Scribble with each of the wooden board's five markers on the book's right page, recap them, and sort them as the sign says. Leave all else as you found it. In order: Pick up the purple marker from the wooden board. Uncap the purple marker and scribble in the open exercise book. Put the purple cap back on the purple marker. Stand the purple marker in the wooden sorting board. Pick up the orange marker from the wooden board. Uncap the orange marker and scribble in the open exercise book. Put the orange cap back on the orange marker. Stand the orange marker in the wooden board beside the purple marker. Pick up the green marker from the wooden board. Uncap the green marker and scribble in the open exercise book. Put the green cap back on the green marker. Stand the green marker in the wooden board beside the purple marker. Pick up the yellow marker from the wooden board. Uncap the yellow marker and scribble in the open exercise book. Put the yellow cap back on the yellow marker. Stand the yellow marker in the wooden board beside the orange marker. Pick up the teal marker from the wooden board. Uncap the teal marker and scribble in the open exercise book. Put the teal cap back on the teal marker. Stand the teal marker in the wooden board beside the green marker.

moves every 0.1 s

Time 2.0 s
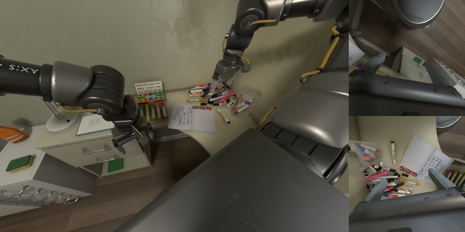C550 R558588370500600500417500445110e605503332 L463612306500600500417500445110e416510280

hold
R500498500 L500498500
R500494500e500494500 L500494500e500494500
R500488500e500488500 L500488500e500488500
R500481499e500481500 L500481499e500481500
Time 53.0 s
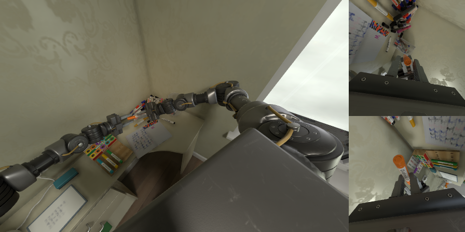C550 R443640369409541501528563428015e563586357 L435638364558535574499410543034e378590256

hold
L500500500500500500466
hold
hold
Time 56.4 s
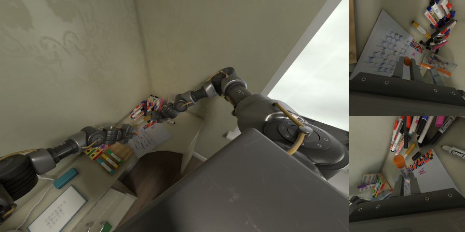C550 R461661378437572530577553534015e557574362 L437668355529578556539437568017e389585269

R504508501517492491500 L501522493493500511500
R503508501517492491500 L501524493493500510500
R503507501518492491500 L501525494494500509500
R503508501518492491500 L500523496
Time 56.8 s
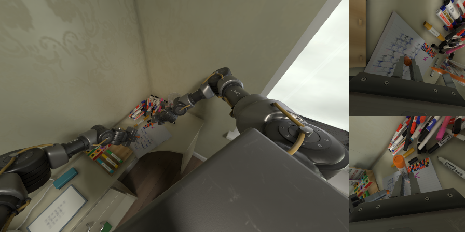C550 R462664379443571540578533553015e553575362 L437677353518586548546449573017e396586273

R503508501518492491500 L500519498
R503508501518492491500e494510497 L499513499
R502508501517493492500e495513496 L501509499500500500500
R502515501514494494500e495518494 L500505500
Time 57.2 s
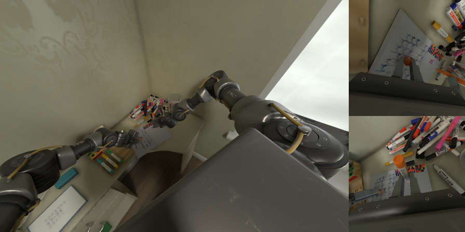C550 R464667379446567551574510566015e551578361 L437683352516586548547451573017e399589273

R502522501511496495500e494520493
R501521500e497520493
R499513499502499499500e499514495 L500503500
R494505494e499509496
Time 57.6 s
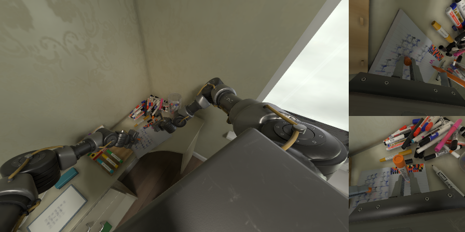C550 R464673380447564555572499569015e549585359 L437684353516586548547451573017e399590274

R489505486e493508496
R484505480e488508496
R484505480
R495504490
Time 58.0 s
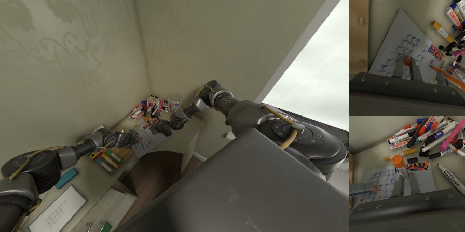C549 R459674375448564557572498569015e545588358 L436684353516586548547451573017e399590274

R508504502
R518504512
R521504514
R510504504 L500503500
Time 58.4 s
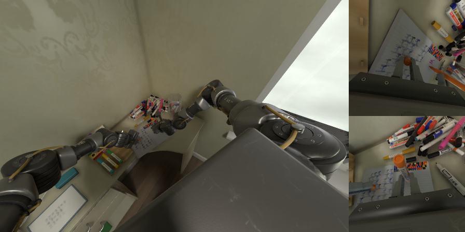C549 R463674377446564555571501570015e550587359 L437684353516586548547450573017e399590274

R497504493
R487504483
R485504480
R496504490
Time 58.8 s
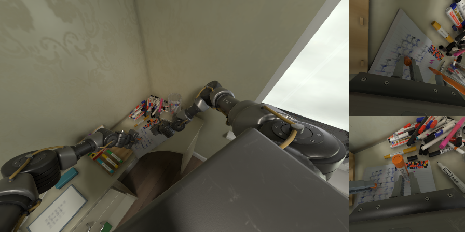C549 R461674373447564556572498569015e547588358 L437684353516586548547451573017e399590274

R508504503
R518504512
R522504516e514492504
R516504512
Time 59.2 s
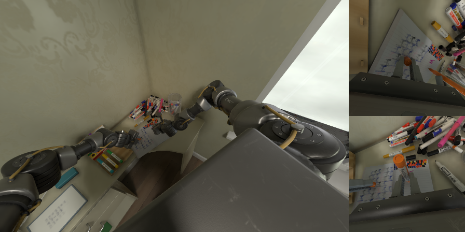C549 R465674375446564555571500570015e551587359 L437684353516586548547450573017e400590274

hold
R503504503
hold
hold
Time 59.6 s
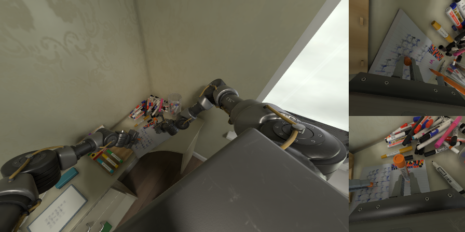C549 R466674376446564554571501570015e552586359 L437684353516586548547450573017e400590274

R503494503 L500494500
R502485503498502499500 L500483501500500499500
R499479502492504503500 L500468505504500494500
R497481499486506507500 L499460507508500488500
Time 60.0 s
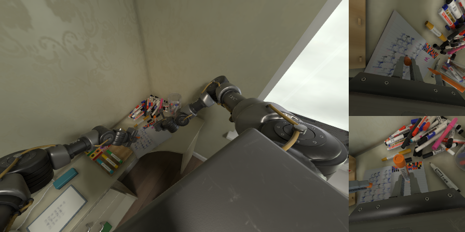C550 R467669376447567552574506567015e554583359 L437676353520584550545447572017e396587272

R496485498483507509500 L498458509510500484500
R495489499482508509500 L498460511511500482500e473495481
R495492500482508509500 L499463512512500482500e476498480
R496493500482508509500 L499463512512500482500
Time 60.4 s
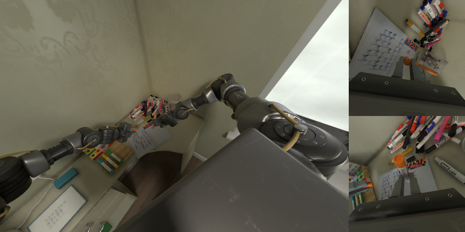C550 R465665376443571542578530555015e559580360 L436661358538569562530428562017e385584266

R496493499482508509500 L499463511512500482500
R496492499482508509500 L498461510512500482500
R495491499482508509500 L498461510512500482500
R495491499481508509500 L498462510511500482500
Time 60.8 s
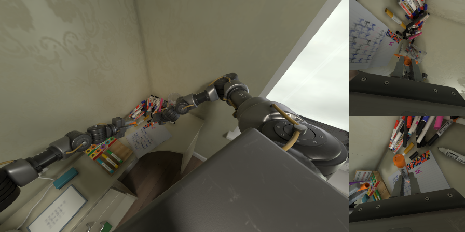C550 R463661376438572531578551537015e562579360 L436646362552548571511414550017e379587259

R495491500481508509500e507497500 L498469509509500485500
R496492500482508509500e506497500 L498477506507500489500
R495491500482508509500 L499488503505500494500
R495491499482508510500
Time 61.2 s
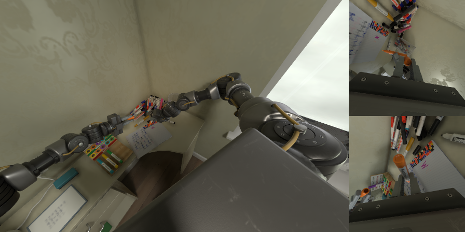C550 R461658376432571520573567514015e564579360 L435638364557535574500410543017e378590256

R495490500482508510500
R496491500482508509500
R495490500482508509500
R495491500482508509500
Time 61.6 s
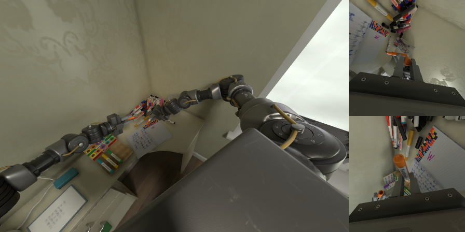C550 R459654376425565511564576489015e567580359 L435638364557535574500410543017e378590256

R495490500483508509500
R495490500483508509500
R495489501482508509500
R495490501482508509500
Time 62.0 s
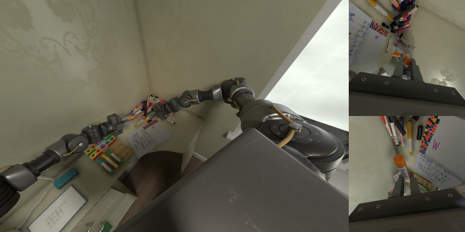C550 R458651376419558505553577464015e569582358 L435638364557535574500410543017e378590256

R495490500482508510500
R495490500482508510500
R496489501482508510500
R495489500482507509500e503506497
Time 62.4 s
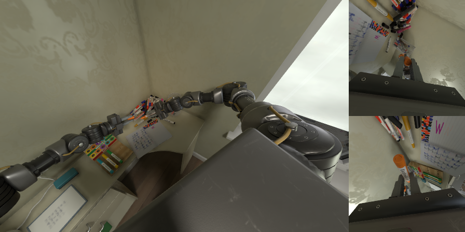C550 R456647377412548501538571441015e571586356 L435638364557535574500410543017e378590256

R490489497484507508500
R485489493486506507500
R479490488492504504500
R476491485
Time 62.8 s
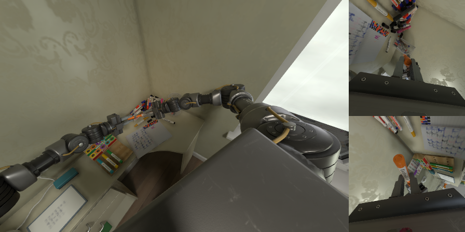C550 R450643374409541500528563428015e569589355 L435638364557535574500410543017e378590256

R475492484
R476492484
R478493486500500500500
R480494487
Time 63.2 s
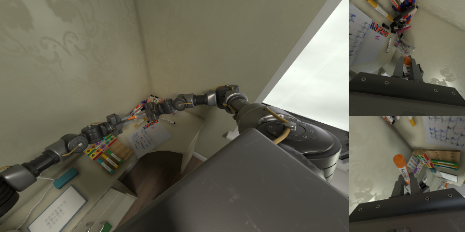C550 R442640369409542501528563428015e564590356 L434638364557535574500410543017e378590255

R482494487
R483493486
R485493487
R489494489
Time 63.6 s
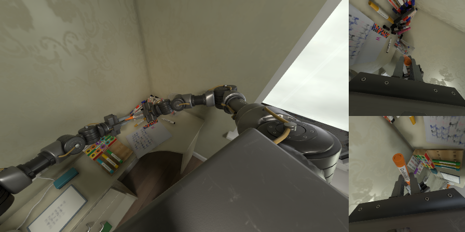C550 R439640368410543503527563428015e562590356 L432638363556535575499410543017e376589254

R496496494
R503499499
R508501503e506497501
R511502505
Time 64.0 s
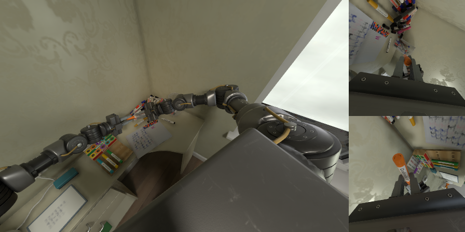C550 R442640369409542501528563428015e563590356 L434638364557535575500410543017e377589255

R508502504
R505501502 L501500500500501499500
hold
hold
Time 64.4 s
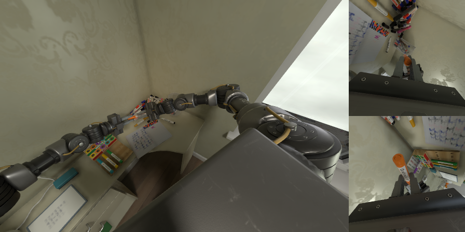C550 R443640369409541501528563428015e564589356 L435638364557535574500410543017e378590256

R502500501500499500512
hold
hold
R502501501
hold
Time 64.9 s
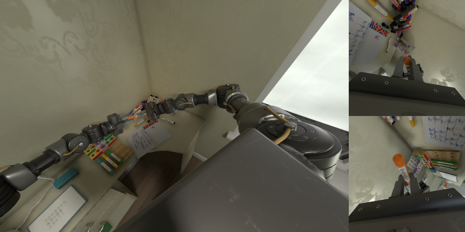C550 R443640369409541500528563428015e564589356 L435638364557535574499410543017e378590256

hold
hold
hold
R501500500
R502498499 L498502501500500501500
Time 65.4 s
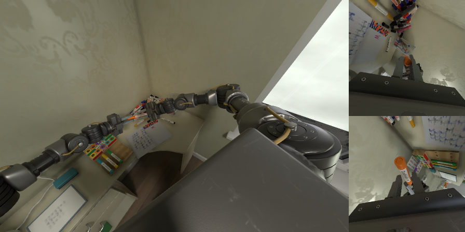C550 R443640370409541500528563428027e564589356 L435638364558535574499410543017e378590256

R503496497 L495505501499500502500
R505492493499501500500 L490506495497499507500
R505491488498503500500 L485505487494498513500
R499496482495507499500 L482503480492497517500
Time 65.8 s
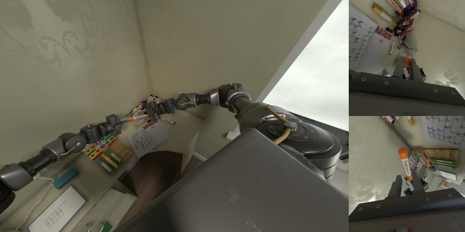C550 R445638367409541501527562427027e567588356 L432640362553542573506412546017e376587255

R492505478493510497500 L481502477491496519500
R486511477491512497500 L481502476492496519500e485469497
R485514479491512497500 L480501477492497519500e488468499
R484515479491512497500 L480502477491497519500
